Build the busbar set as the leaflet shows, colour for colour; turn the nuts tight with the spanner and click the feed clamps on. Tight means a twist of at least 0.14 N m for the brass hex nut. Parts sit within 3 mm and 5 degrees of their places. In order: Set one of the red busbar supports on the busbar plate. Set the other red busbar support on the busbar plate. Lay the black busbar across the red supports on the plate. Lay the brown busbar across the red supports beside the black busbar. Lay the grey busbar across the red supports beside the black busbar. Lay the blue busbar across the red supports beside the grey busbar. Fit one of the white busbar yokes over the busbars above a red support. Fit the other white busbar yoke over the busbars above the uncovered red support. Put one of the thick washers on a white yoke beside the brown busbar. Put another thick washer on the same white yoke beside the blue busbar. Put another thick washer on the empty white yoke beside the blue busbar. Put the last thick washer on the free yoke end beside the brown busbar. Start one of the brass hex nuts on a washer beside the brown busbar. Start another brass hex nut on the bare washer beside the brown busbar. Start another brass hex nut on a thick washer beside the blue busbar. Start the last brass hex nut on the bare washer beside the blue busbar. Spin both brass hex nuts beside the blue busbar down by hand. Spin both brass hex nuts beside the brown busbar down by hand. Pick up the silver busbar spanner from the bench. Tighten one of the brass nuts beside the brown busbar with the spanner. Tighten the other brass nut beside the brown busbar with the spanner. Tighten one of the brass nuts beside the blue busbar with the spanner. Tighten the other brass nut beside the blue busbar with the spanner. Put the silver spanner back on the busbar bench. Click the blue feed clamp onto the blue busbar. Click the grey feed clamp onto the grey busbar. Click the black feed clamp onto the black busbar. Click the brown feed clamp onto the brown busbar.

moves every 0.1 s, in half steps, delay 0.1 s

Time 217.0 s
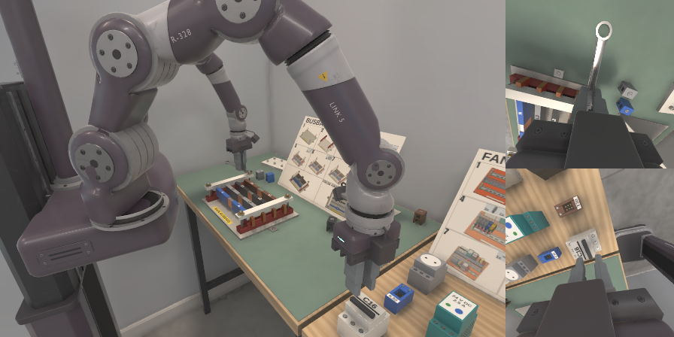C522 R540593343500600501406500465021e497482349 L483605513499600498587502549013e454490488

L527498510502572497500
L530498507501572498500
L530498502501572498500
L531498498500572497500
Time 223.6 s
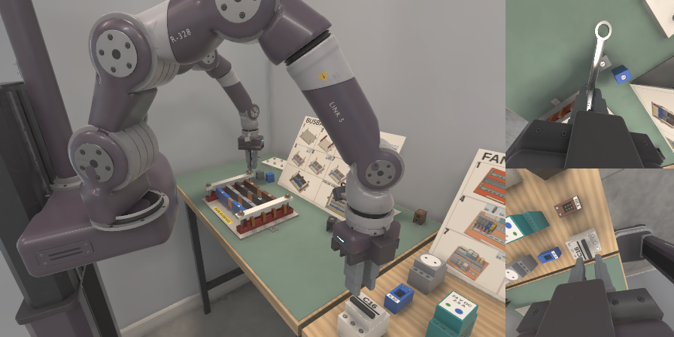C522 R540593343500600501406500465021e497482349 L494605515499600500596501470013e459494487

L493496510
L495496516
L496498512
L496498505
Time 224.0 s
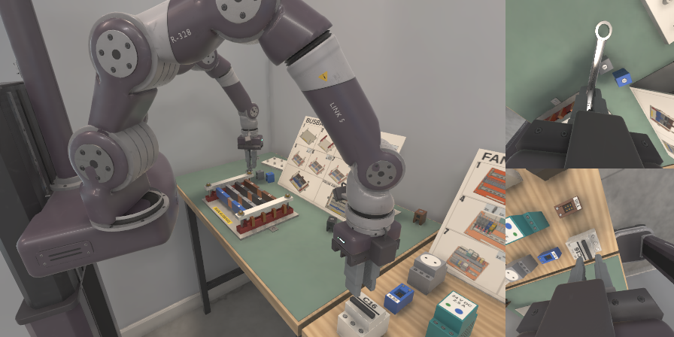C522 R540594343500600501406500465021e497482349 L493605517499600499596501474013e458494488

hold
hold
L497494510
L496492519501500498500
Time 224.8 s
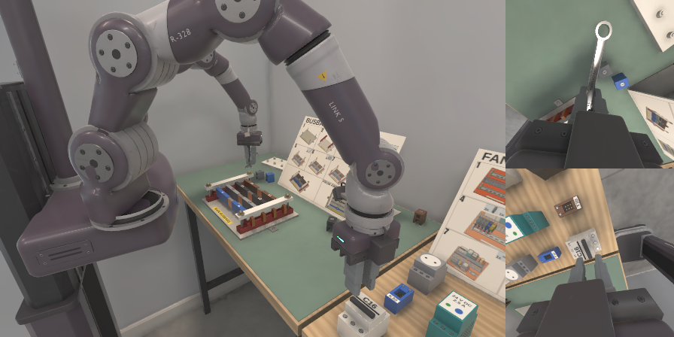C522 R539593343500600501406500465021e497482349 L493600518500600500598500478013e456491488

L509474425500454500500
L512492405498440499500
L515500397498434499500
L516502393498432499500
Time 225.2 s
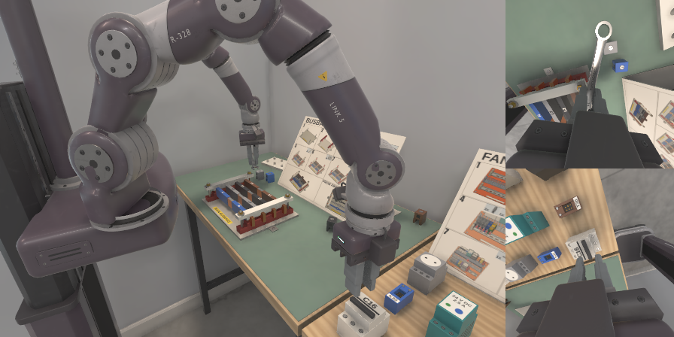C522 R539593343500600501406500465021e497482349 L496597499500600501598500521013e458485477

L516502393498432499500
L515502395498432499500
L515504395498432499500
L515508395498432499500
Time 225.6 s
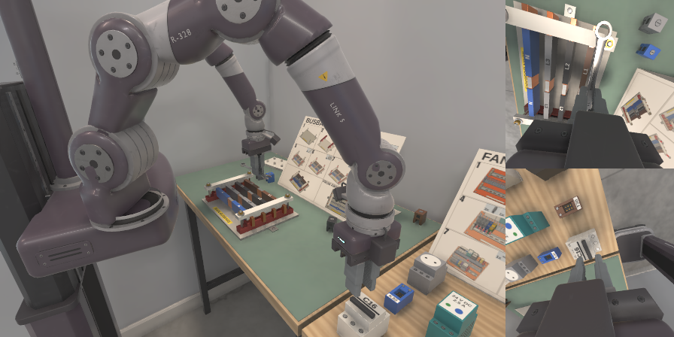C522 R540593343500600501406500465021e497482349 L500598476500600501575500567013e461483463

L514510399498434499500
L514510409497440498500
L510516431497456498500
L504522456498472499500
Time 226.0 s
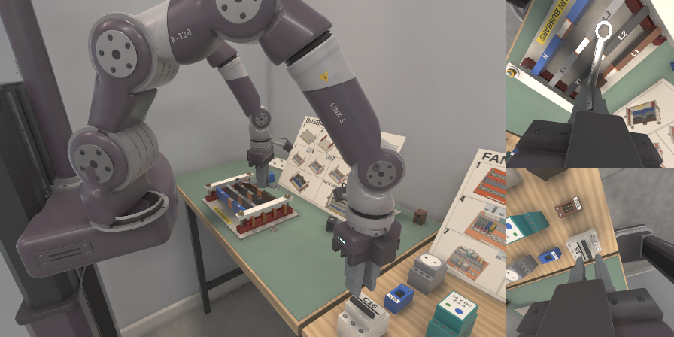C522 R540594342500600501406500465021e497482349 L503601457500600501540499592013e465485452

L501516481500486500500
hold
L497500500
hold
hold
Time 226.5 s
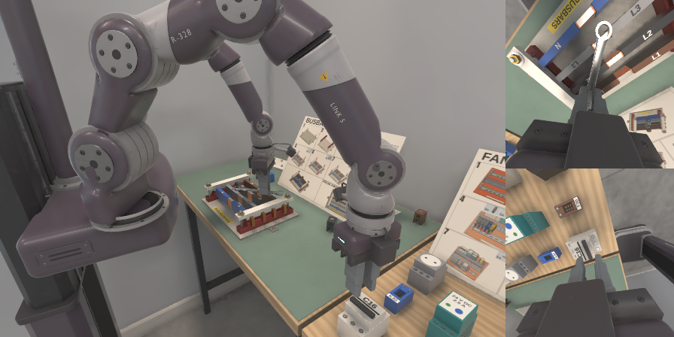C522 R540594343500600501406500465021e497482349 L503603454500600501534499594013e466486451

L500502500497500500500
L506506499497498500500
L507506500
L509504501
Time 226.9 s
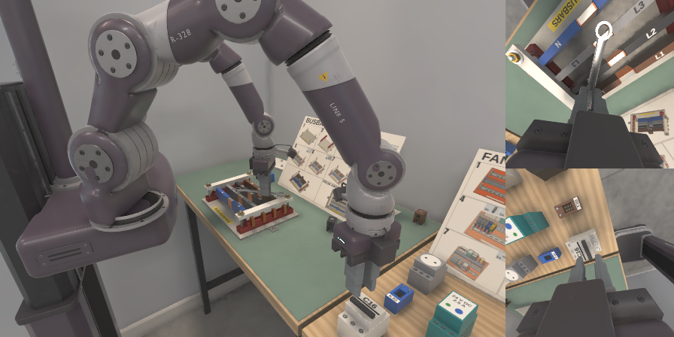C522 R540594343500600501406500465021e497482349 L505605454499600500533501594013e467488451

L510502500
L511500498
L510496500
hold
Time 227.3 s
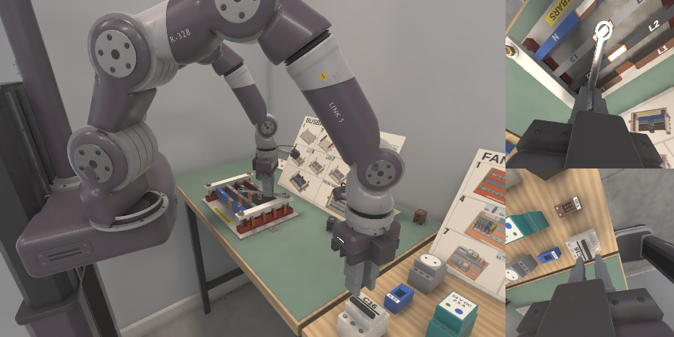C522 R539593343500600501406500465021e497482349 L507605454499600500533500594013e468489451

hold
L497498500
hold
L503498500
L509498501500506500500
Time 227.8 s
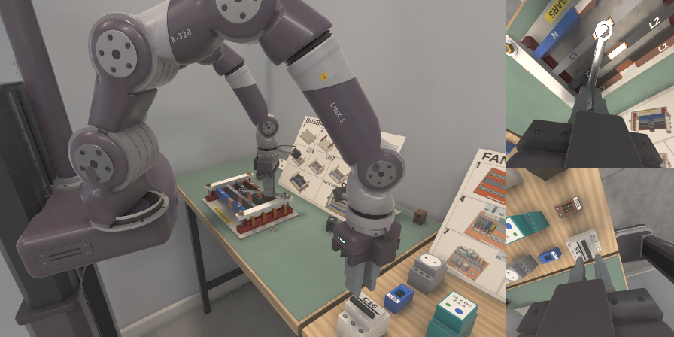C522 R539593343500600501406500465021e497482349 L508605454499600500533500594013e469489451

L512498511500528500500
L510498520500552500500
L511498523500562500500
L514498522500564500500
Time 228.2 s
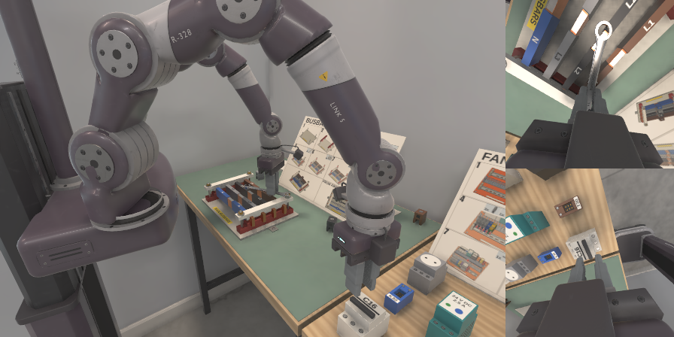C522 R540593343500600501406500465021e497482349 L511605458499600499567502575013e470491453

L518498520501566498500
L519498518501566498500
L521498515501564498500
L523498512501566498500
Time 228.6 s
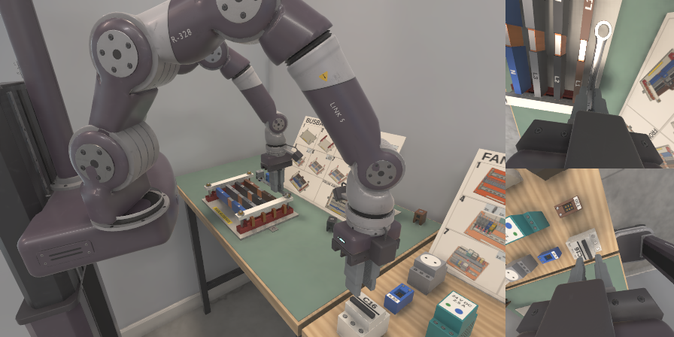C522 R540594343500600501406500465021e497482349 L515605462499600499591502540013e472493456

L526498509501566498500
L528498506501568498500
L529498501501568498500
L526498499500564497500
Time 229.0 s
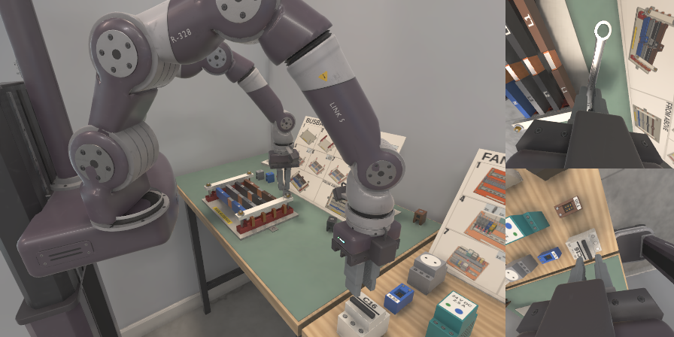C522 R540593343500600501406500465021e496482349 L522605463498600499600502493013e474497456

L517498497500542497500
hold
hold
L496498499500498497500
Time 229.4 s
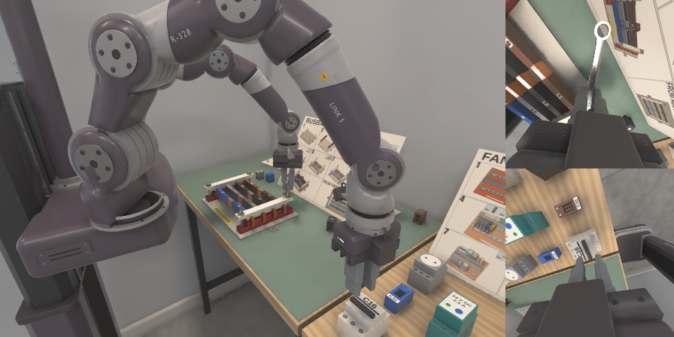C522 R539593343500600501406500465021e497482349 L524605463499600500597501478013e475498456

L492498501500490497500
L490498510500490500500
L492498519
hold
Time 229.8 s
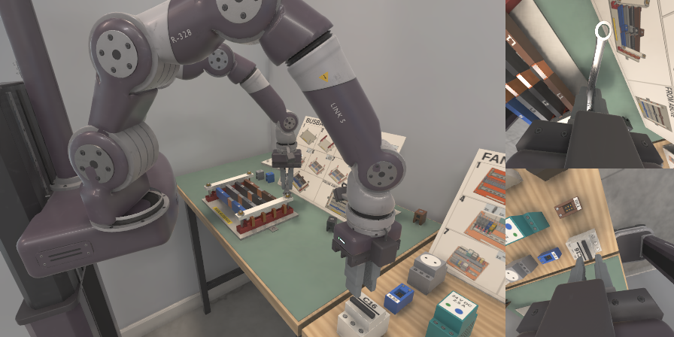C522 R540594342500600501406500465021e497482349 L523605465499600500598501483013e475498457

hold
L496498502
hold
L496498502
L495496511
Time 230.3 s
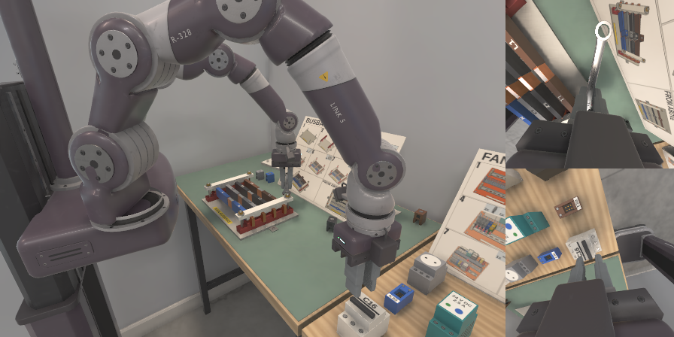C522 R540594342500600501406500465021e497482349 L523605465499600500599501483013e475498458

L496492519500502500500
L495484514
L493474503500502500500
L479466485500512500500
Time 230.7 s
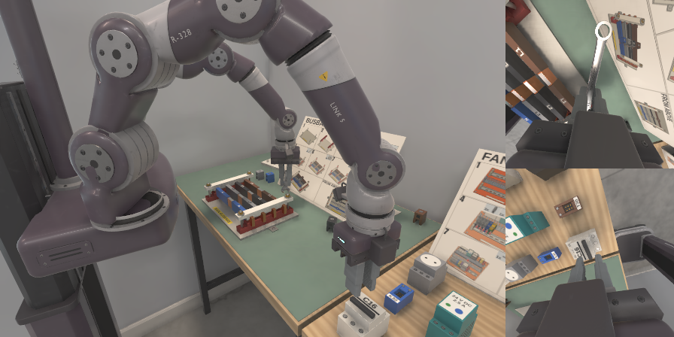C522 R540594343500600501406500465021e497482349 L522601468499600500598501480013e473496459

L460464464500524500500
L435482440502538501500
L416502425500550500500
L411510421500552500500
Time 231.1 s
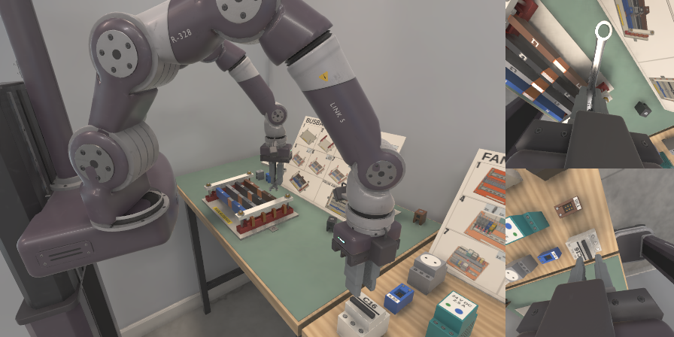C522 R539594342500600501406500465021e497482349 L509599456500600501590500455013e466486452

L418512426499548502500
L435518443499538502500
L457520464499526502500
L478512482499514502500
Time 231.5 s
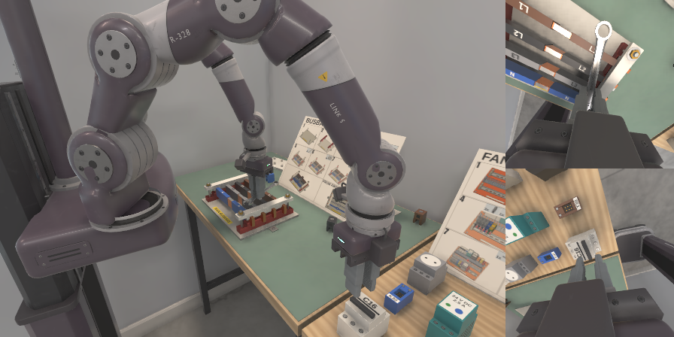C522 R539594342500600501406500465021e497482349 L495602443499600501573501432013e463483444

hold
hold
hold
L497502498
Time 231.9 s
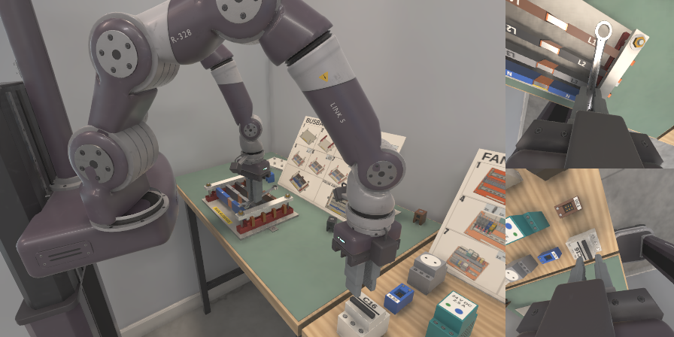C522 R540594343500600501406500465021e497482349 L495603442499600500572501430013e463483444

L495506494498498499500
L495508494
L493504493
L493502490
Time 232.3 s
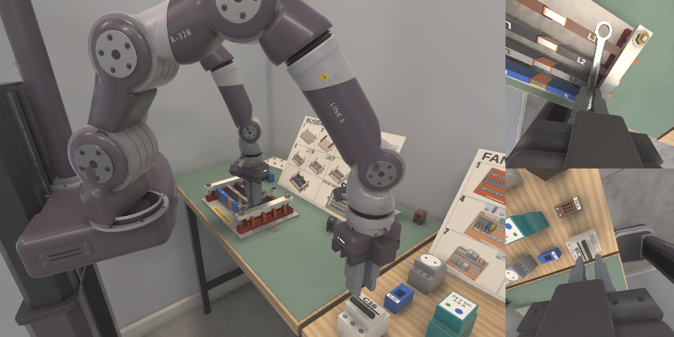C522 R540594343500600501406500465021e497482349 L494605440499600500572500431013e463484443

L491500489
L493498493
hold
hold
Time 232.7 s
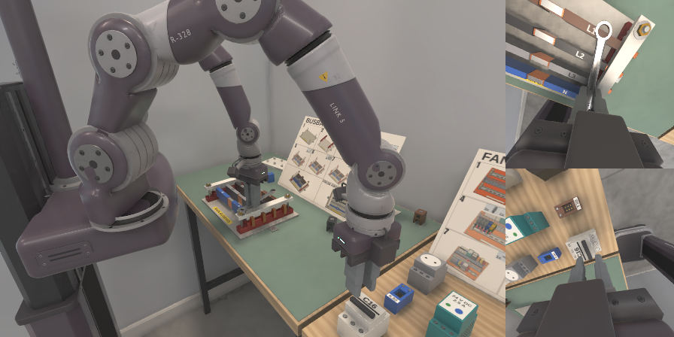C522 R540594343500600501406500465021e497482349 L493605439499600500572500431013e463484442

hold
hold
L494498495
L493498490501504498500
L502498484501528498500
